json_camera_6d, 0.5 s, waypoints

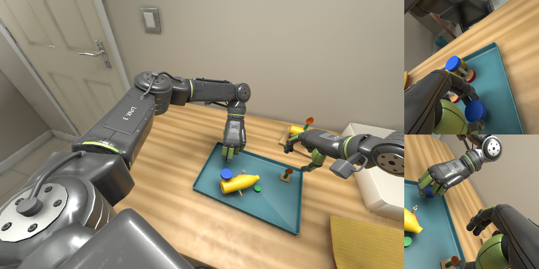R 278 70 496, -6 59 81, -37 -76 53, 50, tips 15 14 124, 24 79 125, 7 79 126, -10 40 66, -22 39 60. L 94 70 643, 0 72 70, 14 -69 71, 30, tips 15 -24 124, 24 -68 125, 6 -69 125, -10 -40 63, -21 -39 57. Base. Camera 1350, 0 -72 -70
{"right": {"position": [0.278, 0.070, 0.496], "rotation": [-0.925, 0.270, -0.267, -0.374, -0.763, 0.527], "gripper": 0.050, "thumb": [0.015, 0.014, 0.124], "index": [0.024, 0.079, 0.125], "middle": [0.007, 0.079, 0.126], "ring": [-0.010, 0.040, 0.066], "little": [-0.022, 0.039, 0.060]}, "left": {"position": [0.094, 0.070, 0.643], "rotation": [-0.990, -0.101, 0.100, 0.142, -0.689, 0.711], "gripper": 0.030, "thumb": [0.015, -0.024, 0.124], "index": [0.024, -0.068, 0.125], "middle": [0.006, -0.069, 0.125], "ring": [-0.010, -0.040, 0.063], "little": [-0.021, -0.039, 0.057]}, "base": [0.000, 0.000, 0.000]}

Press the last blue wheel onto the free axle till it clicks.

{"right": {"position": [0.278, 0.070, 0.496], "rotation": [-0.925, 0.266, -0.270, -0.373, -0.765, 0.525], "gripper": 0.050, "thumb": [0.015, 0.015, 0.124], "index": [0.024, 0.078, 0.125], "middle": [0.006, 0.079, 0.126], "ring": [-0.010, 0.040, 0.066], "little": [-0.021, 0.040, 0.059]}, "left": {"position": [0.126, 0.063, 0.553], "rotation": [-0.990, -0.102, 0.100, 0.143, -0.689, 0.711], "gripper": 0.015, "thumb": [0.019, -0.063, 0.107], "index": [0.021, -0.047, 0.118], "middle": [0.005, -0.049, 0.117], "ring": [-0.010, -0.040, 0.059], "little": [-0.021, -0.040, 0.053]}, "base": [0.000, 0.000, 0.000]}
